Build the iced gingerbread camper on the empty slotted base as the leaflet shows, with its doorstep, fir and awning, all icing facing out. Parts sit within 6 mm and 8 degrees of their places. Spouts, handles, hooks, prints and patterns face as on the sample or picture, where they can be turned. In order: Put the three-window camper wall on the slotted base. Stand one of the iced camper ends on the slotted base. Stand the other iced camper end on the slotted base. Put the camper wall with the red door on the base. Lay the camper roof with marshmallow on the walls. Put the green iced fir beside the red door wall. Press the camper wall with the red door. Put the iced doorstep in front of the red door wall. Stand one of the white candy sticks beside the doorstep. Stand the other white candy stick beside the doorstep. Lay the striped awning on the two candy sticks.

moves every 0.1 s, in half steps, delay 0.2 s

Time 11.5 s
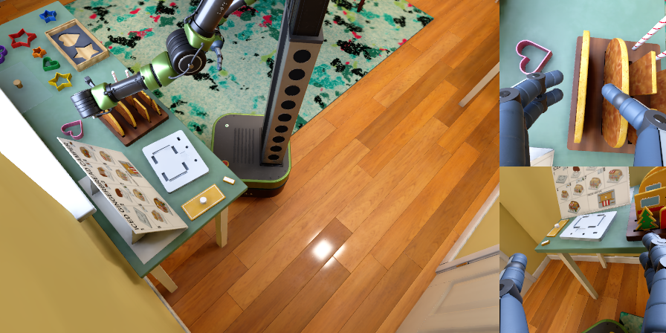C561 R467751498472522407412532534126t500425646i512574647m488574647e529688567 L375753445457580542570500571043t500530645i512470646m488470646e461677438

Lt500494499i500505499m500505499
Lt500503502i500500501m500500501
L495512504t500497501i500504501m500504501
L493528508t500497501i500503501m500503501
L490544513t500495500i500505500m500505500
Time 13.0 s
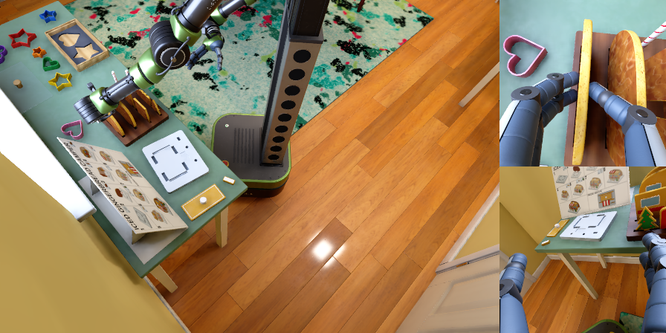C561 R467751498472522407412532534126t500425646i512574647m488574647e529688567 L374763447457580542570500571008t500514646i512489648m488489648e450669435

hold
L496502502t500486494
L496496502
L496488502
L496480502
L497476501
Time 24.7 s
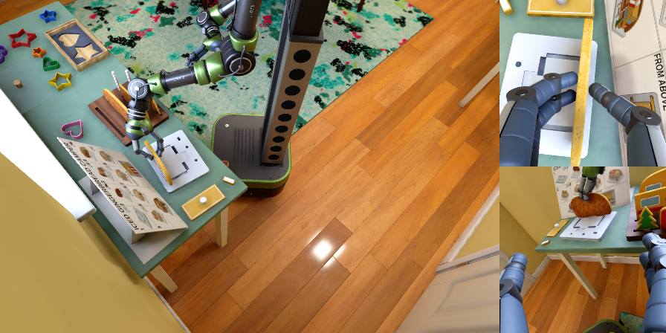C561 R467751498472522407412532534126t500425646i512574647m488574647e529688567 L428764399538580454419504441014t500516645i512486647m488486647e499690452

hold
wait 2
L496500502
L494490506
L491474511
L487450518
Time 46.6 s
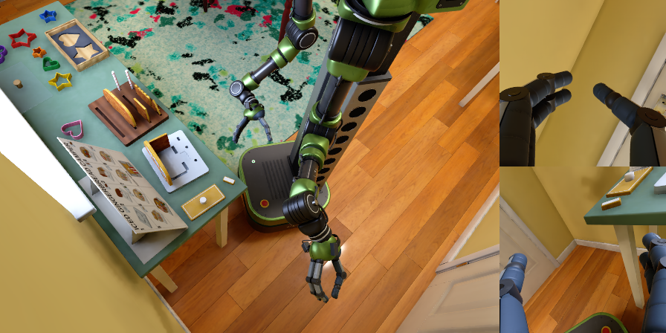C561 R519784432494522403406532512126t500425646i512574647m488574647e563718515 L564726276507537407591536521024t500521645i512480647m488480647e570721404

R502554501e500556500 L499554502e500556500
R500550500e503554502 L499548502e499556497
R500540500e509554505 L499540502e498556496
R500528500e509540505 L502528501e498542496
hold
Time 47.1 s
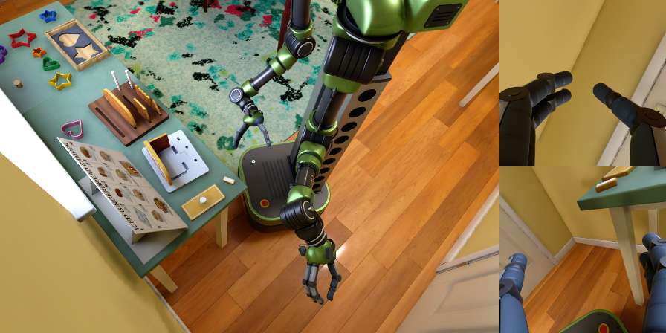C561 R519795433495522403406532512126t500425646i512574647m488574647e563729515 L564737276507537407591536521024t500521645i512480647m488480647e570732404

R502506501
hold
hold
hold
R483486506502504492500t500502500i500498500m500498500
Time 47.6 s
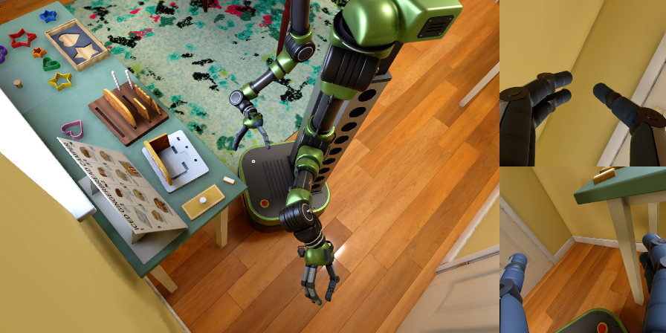C561 R519798433495522403406532512126t500425646i512574647m488574647e564734516 L564740276507537407591536521024t500521645i512480647m488480647e570737403

R461470512506508482500t500511500i500489500m500489500
R434450517510514471500t500512500i500488500m500488500
R418438521514516464500t500511500i500489500m500489500
R406426526517520459500t500510499i500490499m500490499
R398420530517520456500t500511500i500489500m500489500
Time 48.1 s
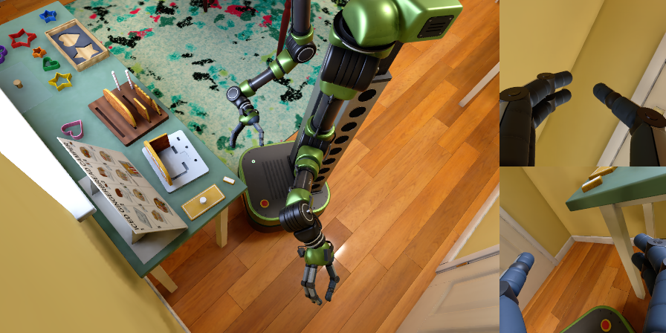C561 R512793434492526404410540518110t500435646i512563647m488563647e565734515 L564740276507537407591536521024t500521645i512480647m488480647e570737403

R395416536518522455500t500511500i500489500m500489500
R394416537519522453500t500512500i500488500m500488500
R393418539518522450500t500511500i500489500m500489500
R390420540518524450500t500511500i500489500m500489500
R388426540519524448500t500511500i500488500m500488500
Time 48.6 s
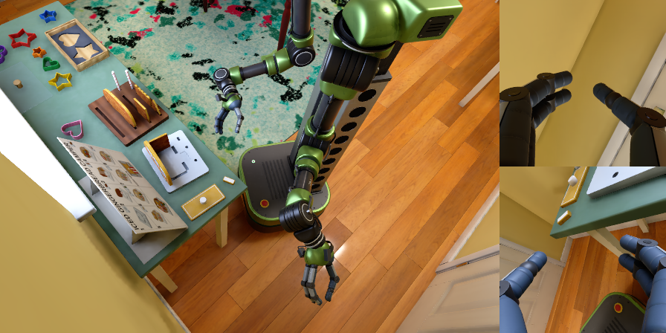C561 R492778440490541409430562536079t500451646i512547647m488547647e565735510 L564740276507537407591536521024t500521645i512480647m488480647e570737403

R385432541519526448500t500512500i500488500m500488500
R380440541520528447500t500512500i500488500m500488500
R378446541520530447500t500504499i500497499m500497499
R373452541521530445500t500512497i500491498m500491498
R372458540520530442500t500503499i500497499m500497499
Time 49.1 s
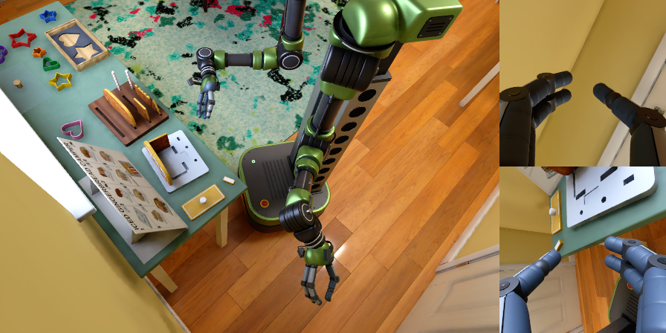C561 R469765448492556417463575554047t500468646i512531647m488531647e554737507 L564740276507537407591536521024t500521645i512480647m488480647e570737403

R369462536521532441500t500511498i500491499m500491499
R367468535522534439500t500498501i500500501m500500501
R367470533524536440500
R366474530525538438500
R369476529528538437500
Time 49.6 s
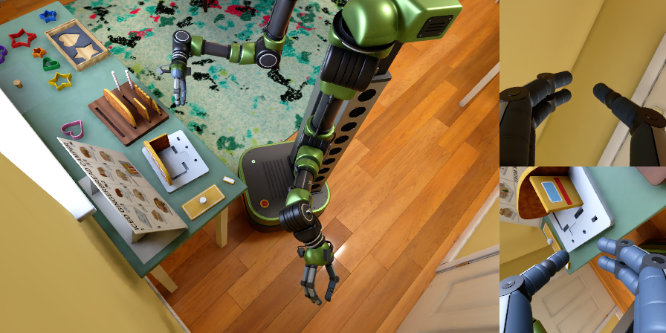C561 R443757456501569428506572569033t500475644i512525646m488525646e532736507 L564740276507537407591536521024t500521645i512480647m488480647e570737403

R369474529528538437500
R372472531530538438500
R378468532529538440500
R391468531526538444500
R406474528523534449500
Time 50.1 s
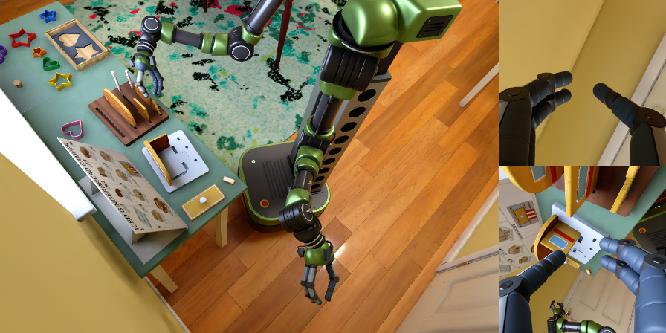C561 R417753462517578439551546573038t500472645i512527646m488527646e505729507 L564740276507537407591536521024t500521645i512480647m488480647e570737403

R431492517520528458500
R455510508516522470500
R478518501
hold
hold
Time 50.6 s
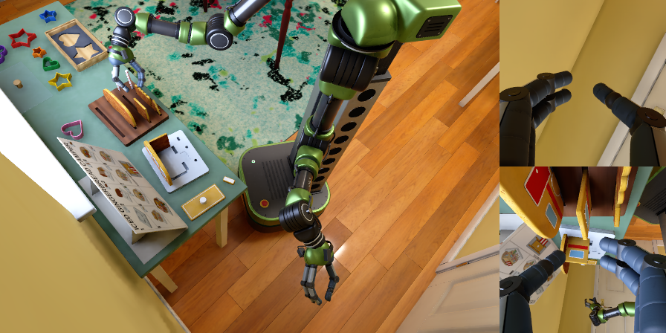C561 R401751466530578445575516564038t500472645i512527646m488527646e484716507 L564740276507536407591536521024t500521645i512480647m488480647e570737403

hold
hold
hold
R502498501
R502496501
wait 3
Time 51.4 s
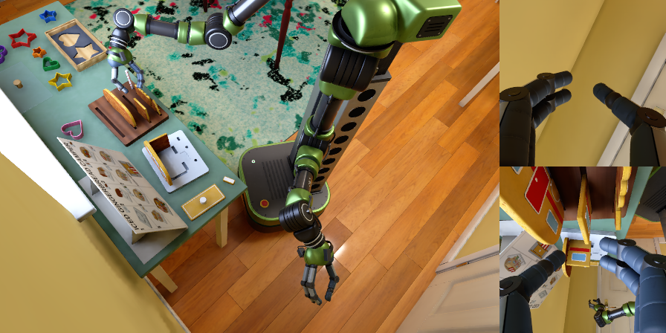C561 R400752466530578446576514563038t500472645i512527646m488527646e483715507 L564740276507537407591536521024t500521645i512480647m488480647e570737403

hold
R507516492t500504500i500495500m500495500
R511534486
R515554479
R516562477t500504500i500495500m500495500
R516562477t500504500i500495500m500495500
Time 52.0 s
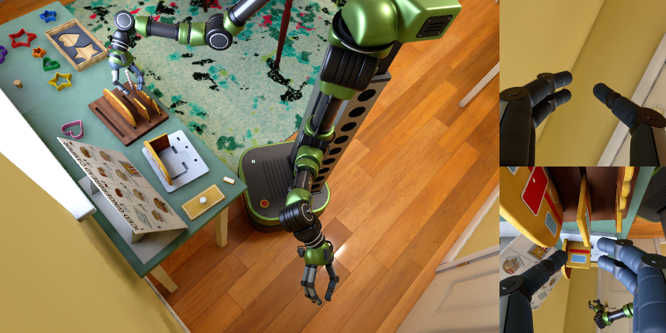C561 R401755465530578446576514563032t500475645i512523646m488523646e484716507 L564740276507536407591536521024t500521645i512480647m488480647e570737403

R514558480
R511548486t500504500i500495500m500495500
R508536491t500504500i500495500m500495500
R506520494i500495500m500495500
Rt500504500i500495500m500495500
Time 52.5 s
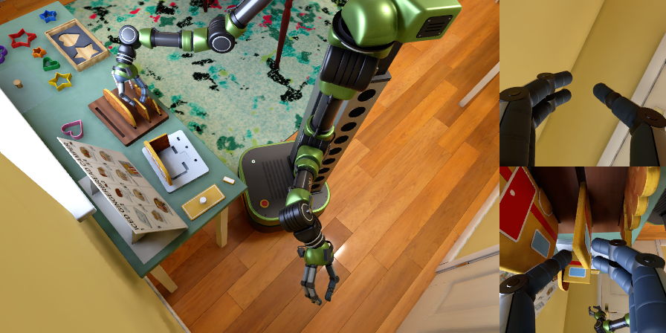C561 R403767461531578446576514563021t500480645i512517646m488517646e486717505 L564740276507537407591536521024t500521645i512480647m488480647e570737403

R503502499t500504500i500495500m500495500
Ri500495500m500495500
Rt500504501i500495500m500495500
Rt500504501i500495500m500495500
Rt500499500i500495500m500495500
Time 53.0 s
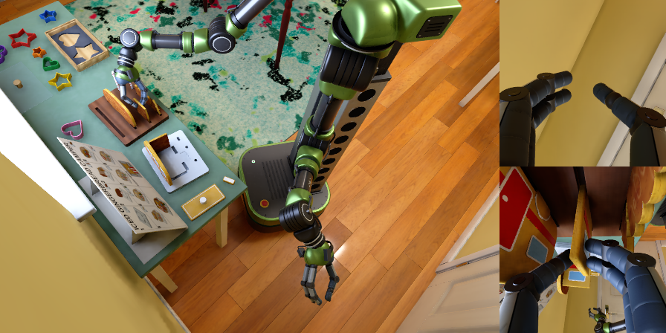C561 R404769460530578446576514563008t500485645i512510647m488510647e486717505 L564740276507537407591536521024t500521645i512480647m488480647e570737403

Rt500502499i500498499m500498499
R502494501t500507496i500495497m500496497
R502488501t500512495i500494497m500494497
R502480501t500512495i500493497m500493497
R503474499t500510496i500493497
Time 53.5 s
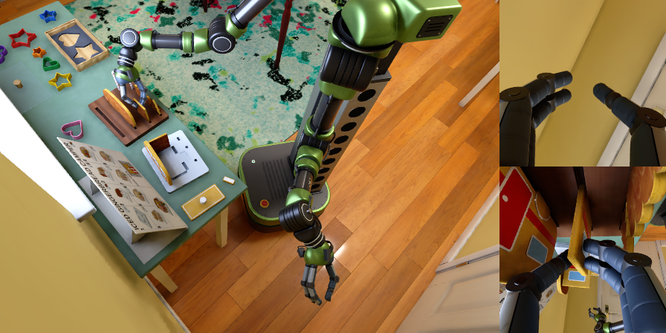C561 R404768460530578446576514563005t500486645i512508646m488508646e486717505 L564740276507537407591536521024t500521645i512480647m488480647e570737403

R503470499
R500470500
R502478501i500492497
hold
R502494501
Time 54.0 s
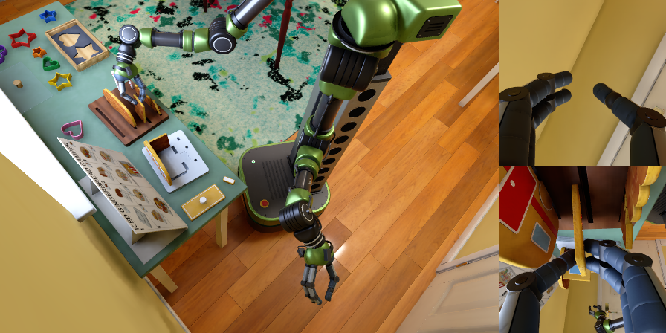C561 R404764460530578446576514563003t500488644i512508646m488508647e487718505 L564740276507537407591536521024t500521645i512480647m488480647e570737403

hold
hold
R509470493497500501500
R518442485492498502500
R536414468484498504500
R556404452478496506500
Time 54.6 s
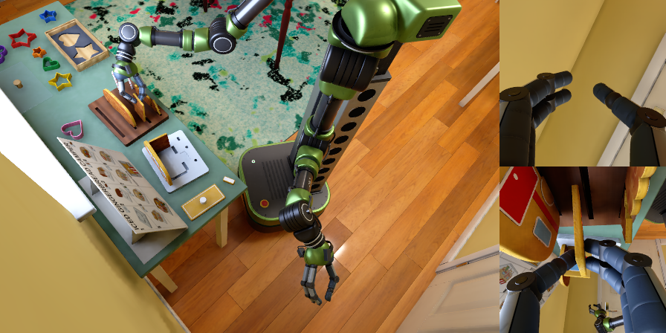C561 R404761460530578445576514563003t500488644i512508647m488508647e487718505 L564740276507537407591536521024t500521645i512480647m488480647e570737403

R575404435473494507500t500508497i500492496m500491496
R588412427470494508500
R597428415468498507500
R599446408468502507500
R601466400468510507500
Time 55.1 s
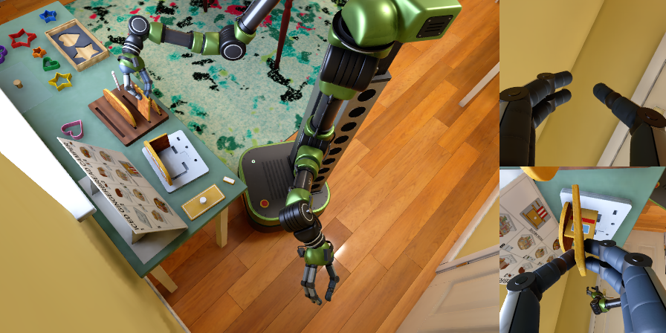C561 R416743449528570435574528562003t500488644i512508646m488508647e496724503 L564740276507537407591536521024t500521645i512480647m488480647e570737403

R599484391468514507500
R598502386467522504500
R594516384467528504500
R592530387468534502500
R589538393470536503500
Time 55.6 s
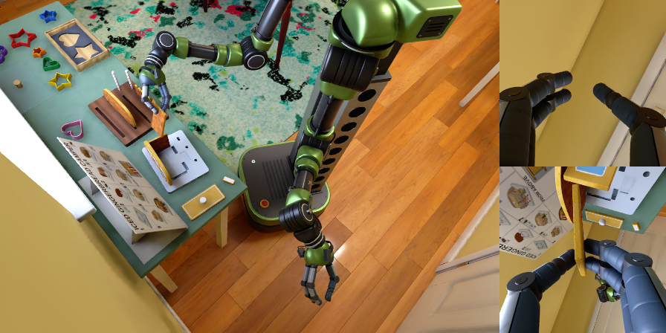C561 R435738427519556419577543548003t500488644i512508646m488508647e517733501 L564740276507537407591536521024t500521645i512480647m488480647e570737403

R584546401473538503500
R575550412475536499500
R564550427480534498500
R553548438484530495500
R542542453490526494500
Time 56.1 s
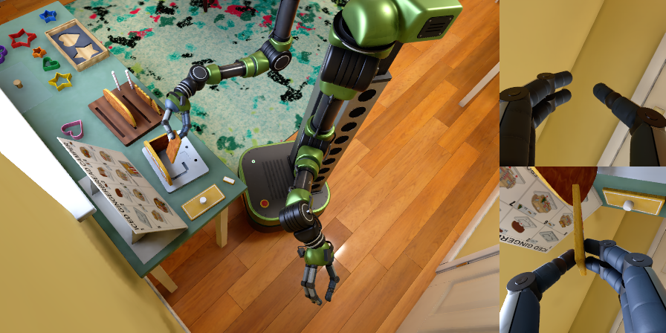C561 R451746406498540408584550520003t500488644i512508646m488508646e540737504 L564740276507537407591536521024t500521645i512480647m488480647e570737403

R533538459493524491500
R526536464496522491500
R522534467498522492500
R518534469501522491500
R516534470502524489500
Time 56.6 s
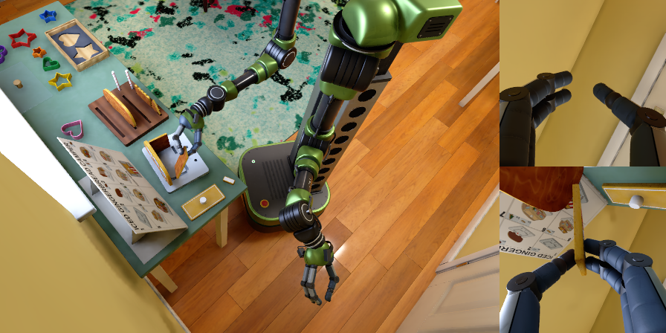C561 R458754396483535408588547501003t500488644i512508646m488508646e545737508 L564740276507537407591536521024t500521645i512480647m488480647e570737403

R513536470506528485500
R509534468508534482500
R503528467515542479500
R501520468518550474500
R500504469521554468500
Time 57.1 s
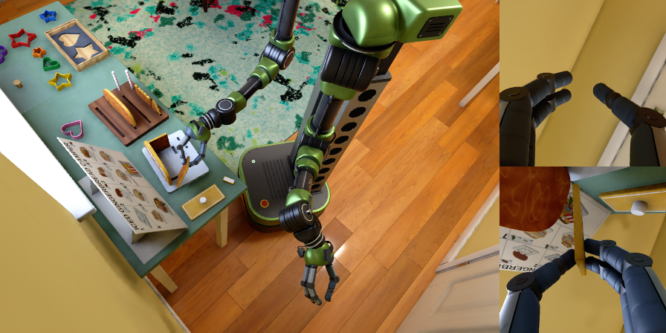C561 R460761389469539413591539485003t500488644i512508646m488508646e543737506 L564740276507537407591536521024t500521645i512480647m488480647e570737403

R501492475524554463500t500507498
R503478483524554456500
R503470490522556450500
R498468503517558447500
R487474513512562449500
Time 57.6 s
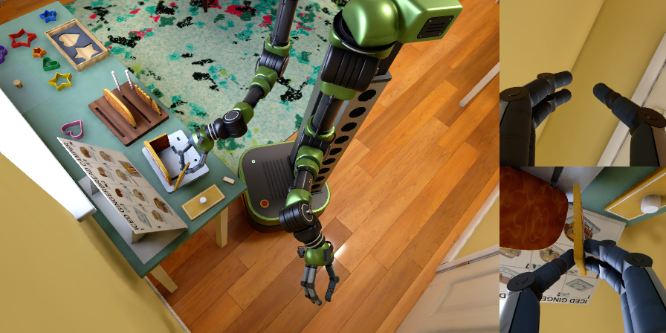C561 R459762384453559435587522457003t500488645i512508646m488508646e537736493 L564740276507537407591536521024t500521645i512480647m488480647e570737403

R472488528505562456500
R458504536502560466500
R458522536500548477500
R467532529501534487500
R482528519
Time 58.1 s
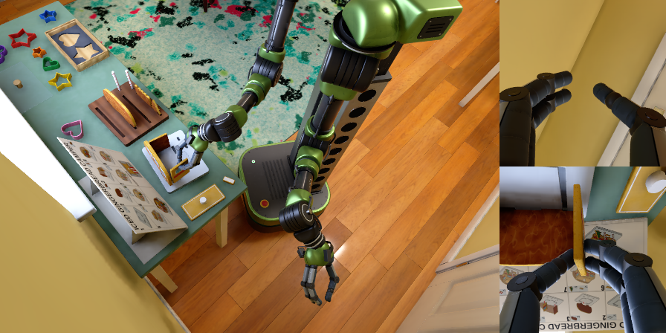C561 R454759388452577458567501425003t500487645i512508646m488508646e530731476 L564740276507537407591536521024t500521645i512480647m488480647e570737403

R491516511
R497506505500504500500
R501500503
hold
hold
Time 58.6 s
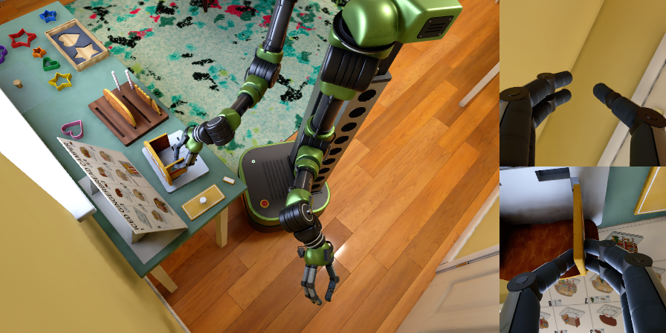C561 R451764391451579464558498418004t500487645i512508646m488508646e527729473 L564740276507537407591536521024t500521645i512480647m488480647e570737403

R502502501502500501500
R502504501502502504500
R502506501504502505500
R502506501504504505500
R501504503503502502500
R501502503
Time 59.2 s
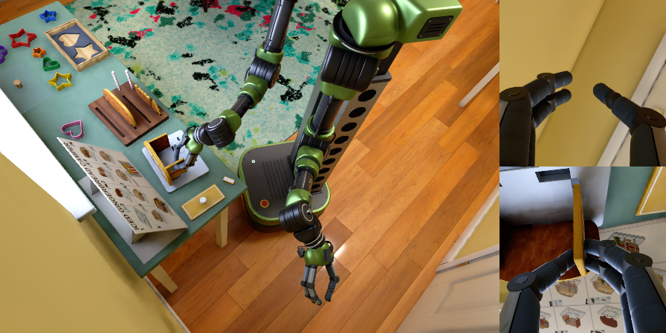C561 R451765391450579465557500418004t500487645i512508646m488508646e527729473 L564740276507537407591536521024t500521645i512480647m488480647e570737403

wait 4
R502500501
hold
R501502503
R501504503
R502506504
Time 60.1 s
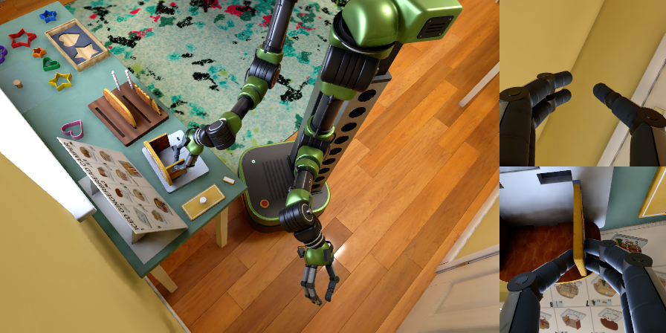C561 R451766391449579467556502417004t500487645i512508646m488508646e527729472 L564740276507537407591536521024t500521645i512480647m488480647e570737403

R502508504
R502508504
R501508503
R501508503
R502510501
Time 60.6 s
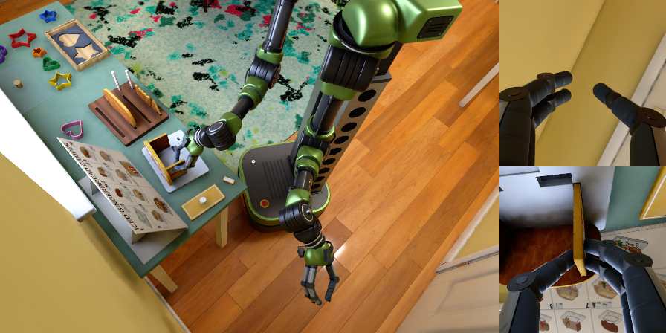C561 R451767391449579467556502417004t500487645i512508646m488508646e527729472 L564740276507537407591536521024t500521645i512480647m488480647e570737403

R502508501
hold
R501498503
R501498503
hold
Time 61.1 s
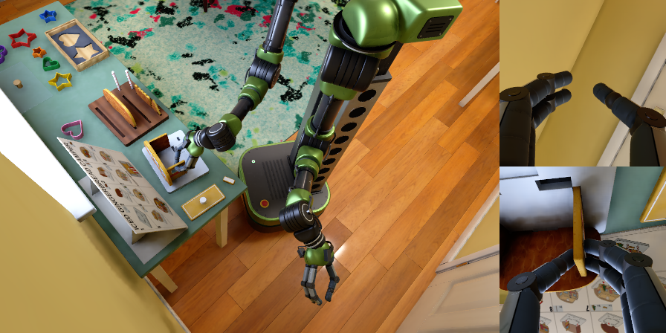C561 R451768391448579467556502417003t500487645i512508646m488508646e527729472 L564740276507537407591536521024t500521645i512480647m488480647e570737403

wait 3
Rt500506498i500493497m500492496
Rt500503499i500497499m500497499
Rt500499500i500501500m500501500
Rt500498500i500502500m500502500
Rt500497500i500503500m500503500
Rt500496500i500504500m500504500
Rt500489500i500512500m500513500
Ri500513500m500514500
Ri500511500
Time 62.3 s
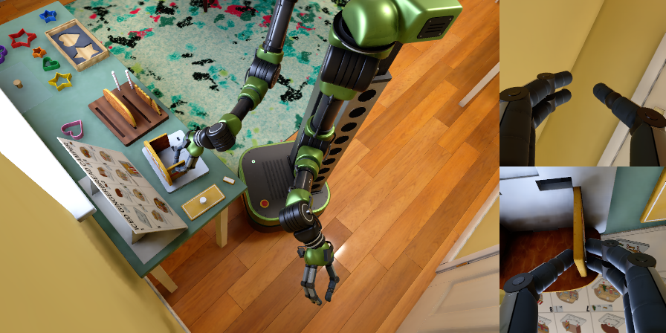C561 R451768391449579467556502417011t500483645i512512646m488512647e527729472 L564740276507537407591536521024t500521645i512480647m488480647e570737403

hold
Ri500503500
hold
hold
R505488503
R509472508
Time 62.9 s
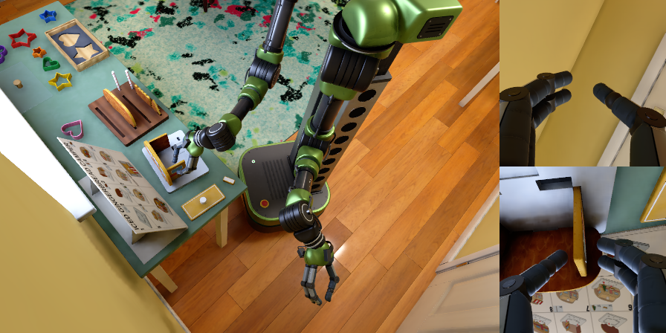C561 R451768391449579467556502417033t500474645i512524647m488525647e527729472 L564740276507537407591536521024t500521645i512480647m488480647e570737403

R513450513
R515430518503498499500
R499424530515488498500
R474428543530474497500
R449444558545462494500
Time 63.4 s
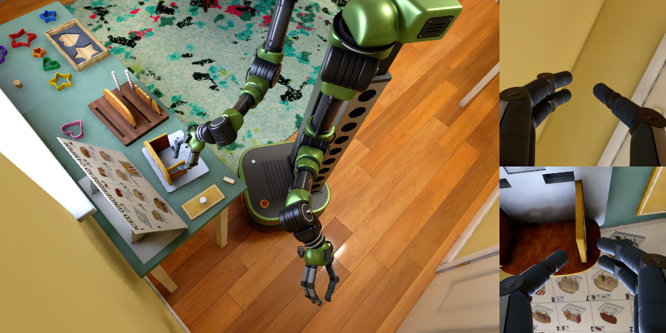C561 R453761393449580467557502418033t500474645i512525647m488525647e528730473 L564740276507537407591536521024t500521645i512480647m488480647e570737403

R430458568554456495500
R421470574560452494500
R417480577561452495500
R417484577563450496500
R417488577563450496500
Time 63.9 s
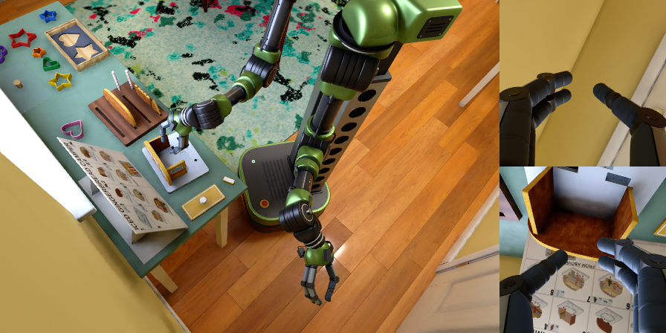C561 R442752404459590483576523440033t500474645i512525647m488525647e523729474 L564740276507537407591536521024t500521645i512480647m488480647e570737403

R419490578563450496500
R419492578563450496500
R418490579563450496500
R418490579563450496500
R418492579563450496500
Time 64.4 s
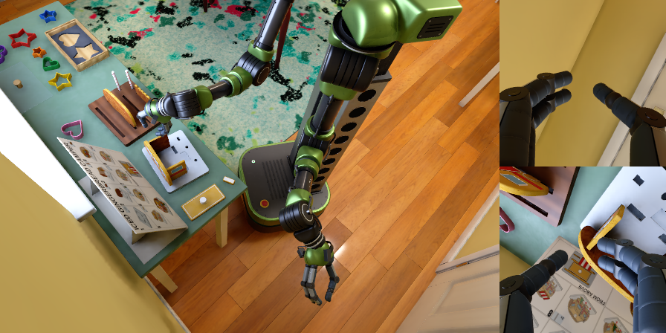C561 R425750420465593510591537483033t500474645i512525647m488525647e516727474 L564740276507537407591536521024t500521645i512480647m488480647e570737403

R416494578563450496500
R416496578563450496500
R416496578561450495500
R418498579563450496500
R421500579562450497500
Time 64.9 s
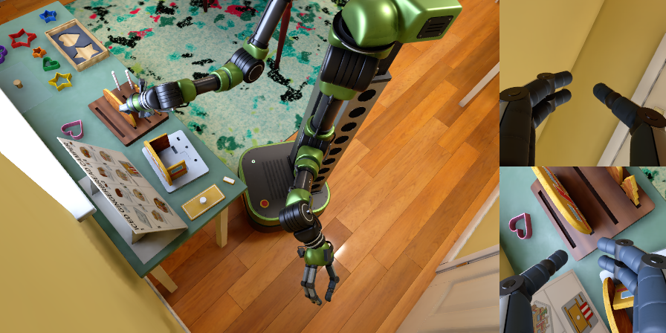C561 R408749435460584536591530530033t500474645i512525647m488525647e510726476 L564740276507537407591536521024t500521645i512480647m488480647e570737403

R423504575559452498500
R427512573557456499500
R437524563545466499500
R452536550531476500500
R471532534
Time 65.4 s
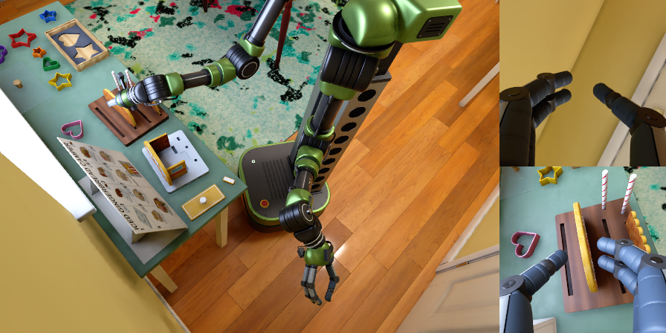C561 R392749451448567553575507565033t500474645i512525647m488525647e506725480 L564740276507537407591536521024t500521645i512480647m488480647e570737403

hold
hold
hold
hold
hold
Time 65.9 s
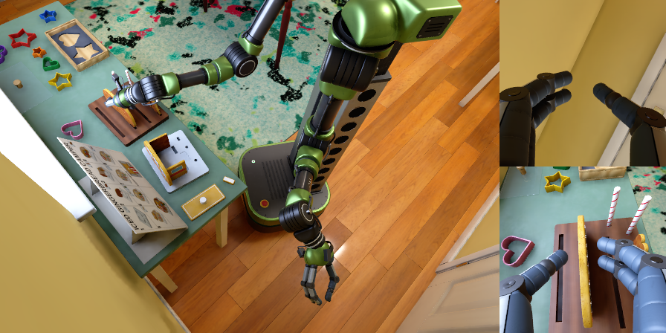C561 R387754456444562555570500571033t500474645i512525647m488525647e504725483 L564740276507537407591536521024t500521645i512480647m488480647e570737403

hold
R499498502
hold
hold
R501498503
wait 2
R498514508t500504500i500495500m500495500
R493530512502500501500
R488544516i500495500m500495500
R486546515t500504500i500495500m500495500
